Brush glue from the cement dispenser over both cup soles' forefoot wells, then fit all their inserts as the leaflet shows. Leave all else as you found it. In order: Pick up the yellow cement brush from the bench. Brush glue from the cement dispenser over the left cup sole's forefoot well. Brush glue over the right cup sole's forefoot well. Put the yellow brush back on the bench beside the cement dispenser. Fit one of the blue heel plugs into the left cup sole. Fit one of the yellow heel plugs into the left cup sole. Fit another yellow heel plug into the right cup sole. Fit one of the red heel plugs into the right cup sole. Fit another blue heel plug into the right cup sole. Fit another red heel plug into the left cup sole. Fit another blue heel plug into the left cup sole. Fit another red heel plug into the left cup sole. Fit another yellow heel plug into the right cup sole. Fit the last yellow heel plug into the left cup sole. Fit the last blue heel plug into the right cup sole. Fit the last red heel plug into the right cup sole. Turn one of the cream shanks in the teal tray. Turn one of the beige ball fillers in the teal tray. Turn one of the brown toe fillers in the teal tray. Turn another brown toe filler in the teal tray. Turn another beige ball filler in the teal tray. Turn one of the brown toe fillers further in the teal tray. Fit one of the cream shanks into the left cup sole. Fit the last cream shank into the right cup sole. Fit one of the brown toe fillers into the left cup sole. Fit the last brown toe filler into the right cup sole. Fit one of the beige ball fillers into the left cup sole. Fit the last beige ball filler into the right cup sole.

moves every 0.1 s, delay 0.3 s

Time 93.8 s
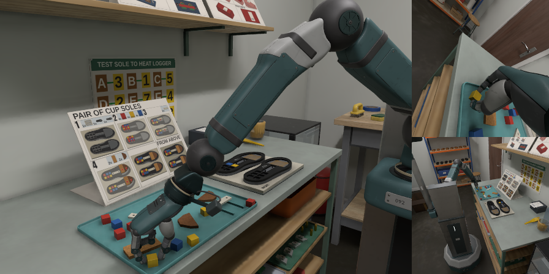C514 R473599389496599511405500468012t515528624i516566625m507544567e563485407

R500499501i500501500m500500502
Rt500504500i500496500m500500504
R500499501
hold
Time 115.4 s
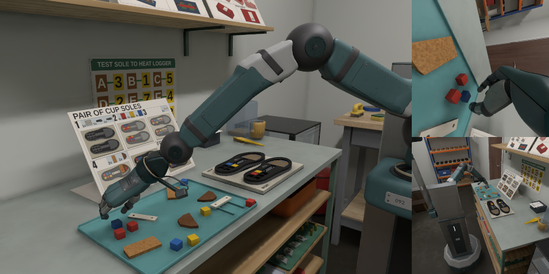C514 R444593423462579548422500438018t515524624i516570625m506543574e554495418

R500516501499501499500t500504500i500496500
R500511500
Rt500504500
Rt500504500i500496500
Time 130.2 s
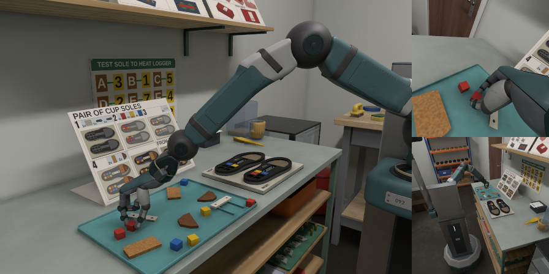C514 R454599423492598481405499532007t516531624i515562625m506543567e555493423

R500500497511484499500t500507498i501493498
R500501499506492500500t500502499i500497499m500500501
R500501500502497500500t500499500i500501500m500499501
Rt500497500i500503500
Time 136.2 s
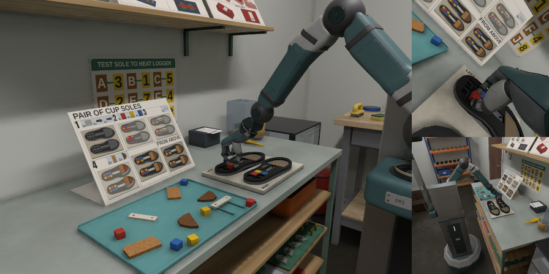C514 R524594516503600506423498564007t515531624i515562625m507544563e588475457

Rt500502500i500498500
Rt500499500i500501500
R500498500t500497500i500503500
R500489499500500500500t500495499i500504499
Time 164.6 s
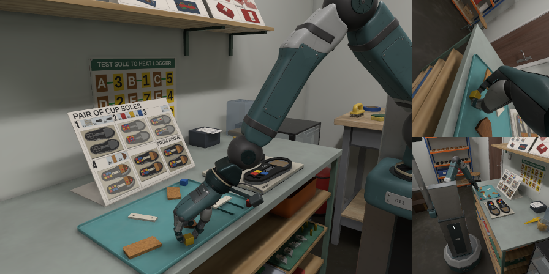C514 R491599408488596526409500458006t515533624i516563625m507544564e571475414

R500501502491513498500t502508498i501492498
R501501501495507499500t501503499i500497499
R501501501498503499500t500499500i500501500m500500501
Rt500497500i500503500
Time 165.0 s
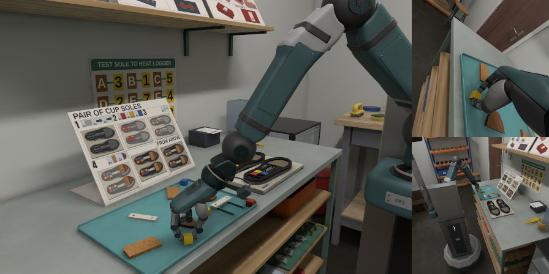C514 R490599409498600507401499486007t514533624i516564625m507545563e571475415

R500501500t500495500i500504500
hold
Rt500496500i500501500m500499502
Rt501497500m500498506
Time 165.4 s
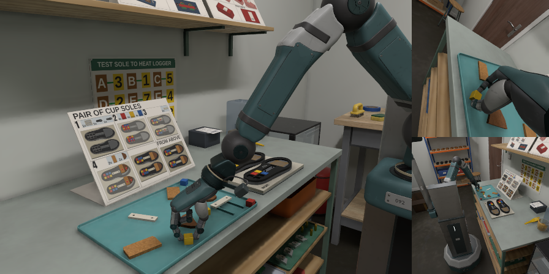C514 R491599409500600504400500490010t514530624i516566625m507545563e571475415

Rm500498507
R500500499i500501500m499499507
R500499498t500504500i499496500m499500506
hold
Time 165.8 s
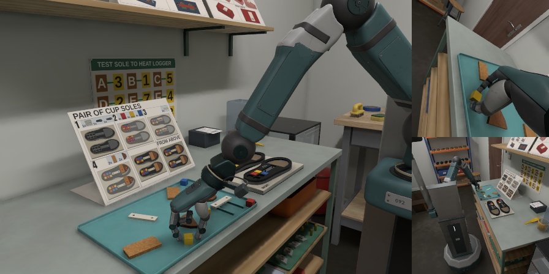C514 R491599409500600504400500490015t515526624i516568625m507544567e571475415

Ri500496500
Rt500504500i500496500
Ri500497499m500501499
Rt501507498i501492498m500500497
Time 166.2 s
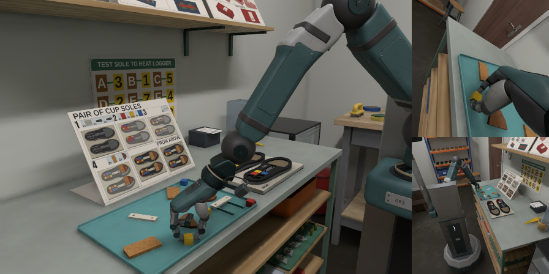C514 R491599408500600504401500490010t515529624i515565625m506543574e571475415

Rt501510497i502489497
Rm500500497
Rt501510497i502490497m500500497
Ri501490497m500500497
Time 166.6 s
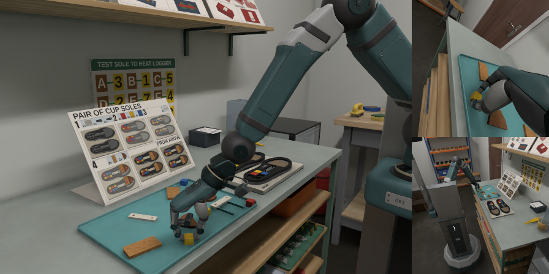C514 R491599408500600504401500490007t515531624i515563625m506543573e571475415

R500498500m500500497
R500490500m500500497
R501481502
R506472510500502500500m500500497
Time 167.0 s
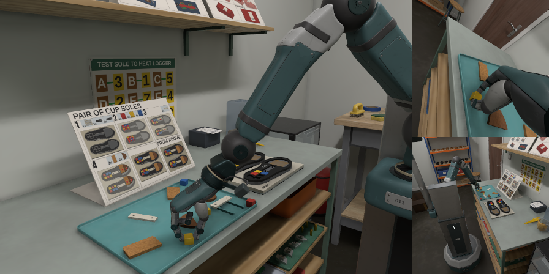C514 R491599408500600504401500490006t515531624i516562625m506543569e571475415

R512470521500504500500
R520479537500508500500m500500497
R527492550500511500500
R530499557500513500500
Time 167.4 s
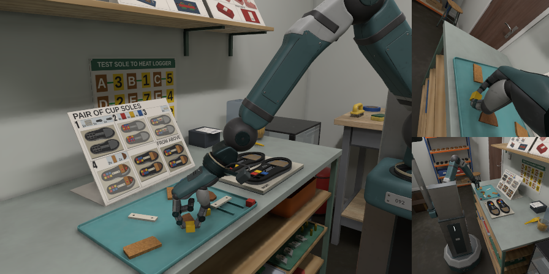C514 R492590411500600504400500492006t515531624i515562625m506544566e576471416

R531501559500514499500m500501499
R532501560500515499500
R532501561501515499500
R532501562501515500500
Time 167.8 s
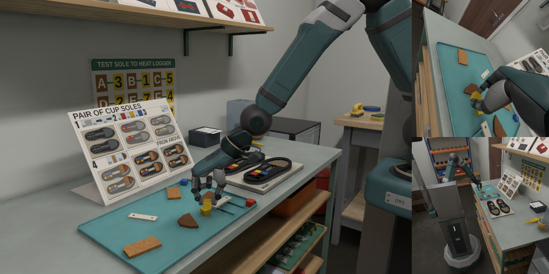C514 R503587431500600504400500508006t515531624i515562625m506544563e585465422

R532501562501516500500
R533501562501516500500
R533501562501516499500
R533501563500516499500
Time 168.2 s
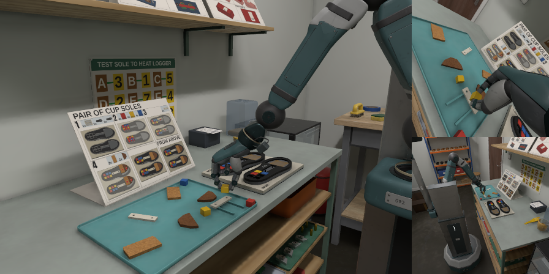C514 R516587454501600504404500529007t515531624i515562625m506545563e592463429

R533501562500516499500
R531501557501515500500
R527502548501512500500
R519507532501508500500
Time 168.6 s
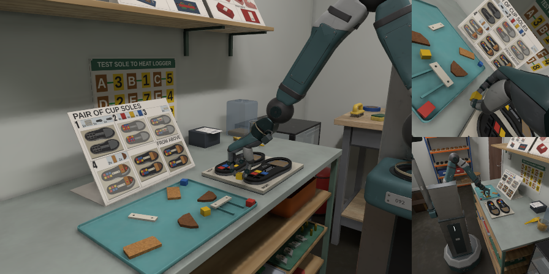C514 R529587479502600503414500551007t515531624i515562625m506545563e596462437

R511511518
R505508508
R502503504500501500500
hold
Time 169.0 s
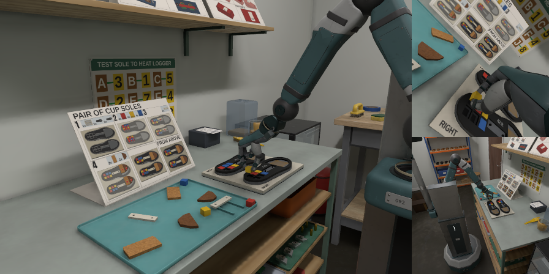C514 R537589494502600503422500563007t515531624i515562625m506545563e598464443

hold
hold
hold
hold
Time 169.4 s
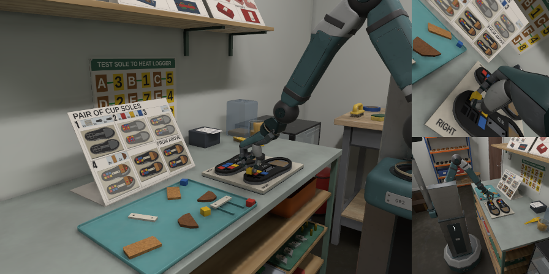C514 R538591496503600503423500564007t515531624i515562625m506545563e597465445

hold
R500501499499502501500
R501501499498503501500
R501501499
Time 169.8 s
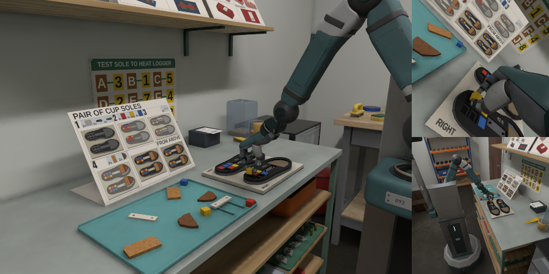C514 R538591496503600503423500564007t515531624i515562625m506545563e597465445

R500502500499501501500
R500504499
R500506500
R500507500500500500500
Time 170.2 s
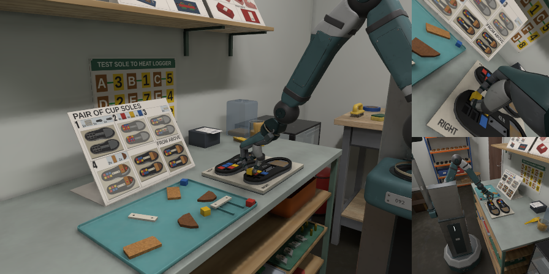C514 R538591496502600501425500566007t515531624i515562625m506545563e597465445

hold
hold
hold
hold
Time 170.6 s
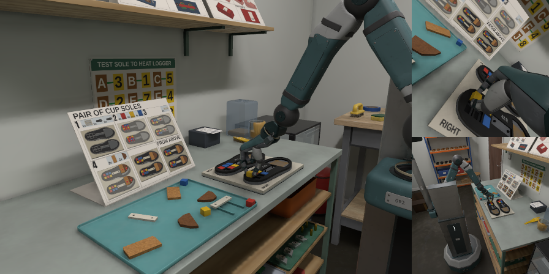C514 R538594495501600501425500567007t515531624i515562625m506545563e596466447

hold
R500500500t500505499i501495499
Rt500501500i500499500
Rt500498500i500502500
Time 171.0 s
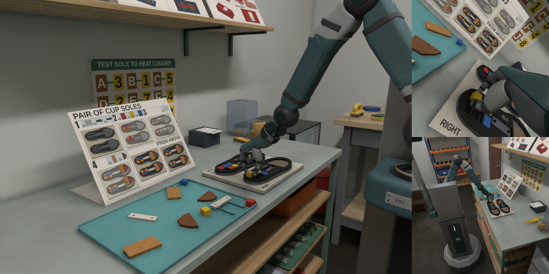C514 R538594495501600501425500567007t515531624i515562625m506545563e595466447

R500499500t500496500i500504500
R500491500
R498482496501498500500m500500501
R486483480506487499500t500498500i500502500m500499505
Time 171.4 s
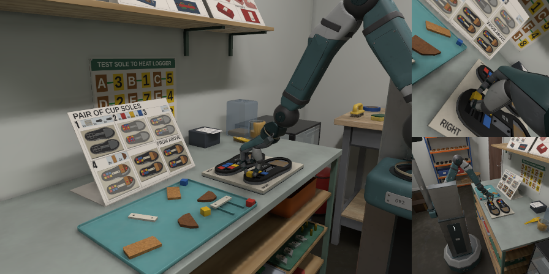C514 R538594495501600501425500567010t515530624i515564625m506545563e595466447

R474491461511474497500t500498500i500502500m500500506
R465499448515466496500m500499504
R462502443517464496500t500498500m500498504
R461503441517463498500m500498504
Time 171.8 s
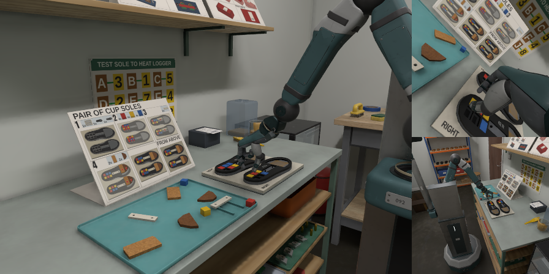C514 R535588490502600507418498557014t515527624i515568625m506544566e598463443

R461504439518463499500i500501500
R462504438519464500500m500500502
R463504439519465501500m500501502
R466504444517469502500
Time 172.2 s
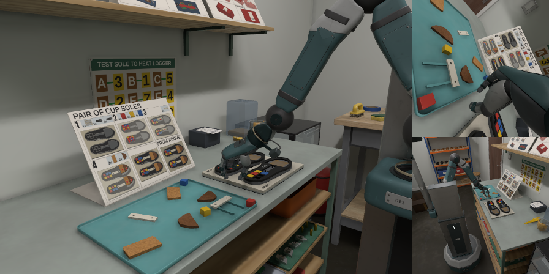C514 R520588469497595532400494507015t515525624i515569625m506542571e593463435

R471505451515474502500
R480508467510483502500m500501501
R490511482504492501500m500501501
R496509492501497501500
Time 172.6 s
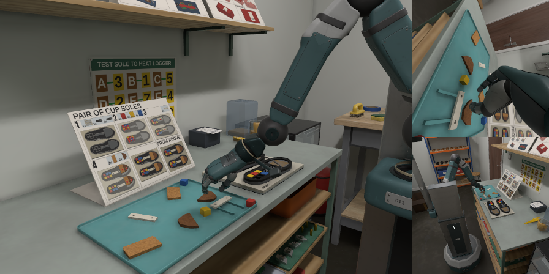C514 R505589447477584550408498460017t515525624i515570625m506542573e585466428

hold
hold
hold
hold
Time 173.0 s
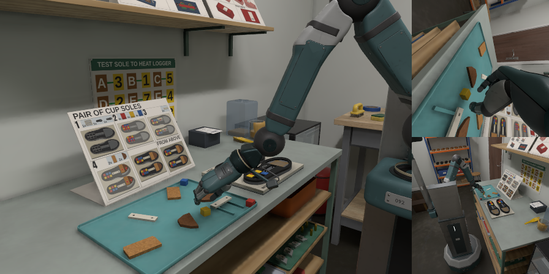C514 R501593441470580552414500450017t515525624i515570625m506543574e579469425

hold
hold
R500492500497503500500
R501486501493506500500
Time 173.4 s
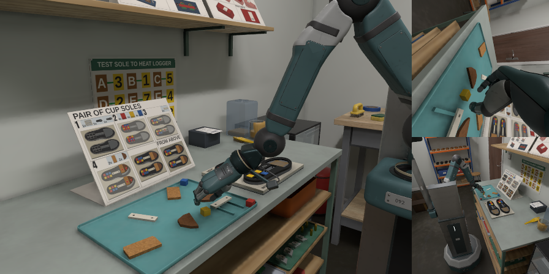C514 R501593441469580552414500450017t515525624i515570625m506543574e579470425

R502486503485514502500
R502492505477522504500
R502497507472527504500
R502499508471529505500
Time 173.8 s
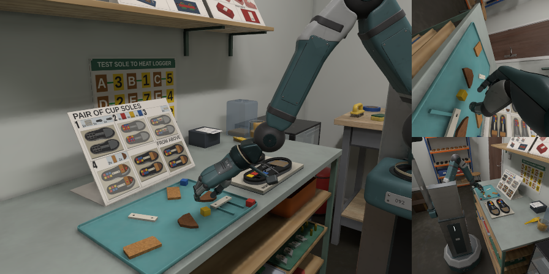C514 R501589441472583548411496456017t515525624i515570625m506543574e581468425

R503500507470529506500
R504501508470530506500
R505502508470530506500
R505503508471530507500
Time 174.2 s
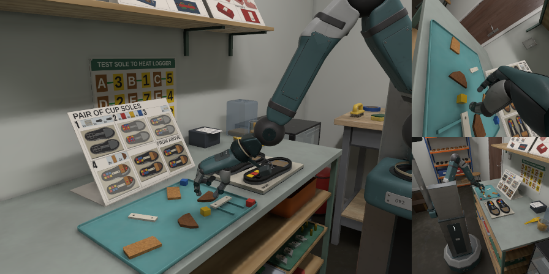C514 R502588442480596521402480498017t515525624i515570625m506543574e584466426

R506503507471529507500
R506503507471529507500
R506503507474526507500
R505504506478522506500
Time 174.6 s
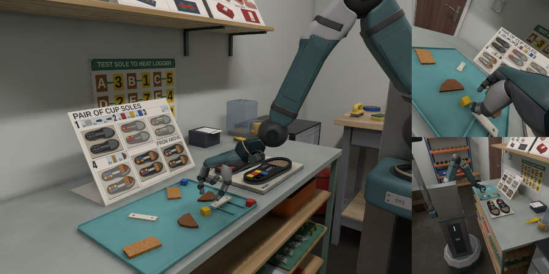C514 R504589444473596488414482548017t515525624i515570625m506543574e584467429

R503508504485515504500
R502511502493507502500
R501508501498502501500
hold
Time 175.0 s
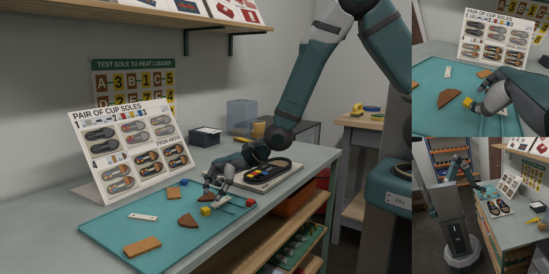C514 R505590445457584468438498578017t515525624i515570625m506543574e583468431

R500500500500500500500
hold
hold
hold
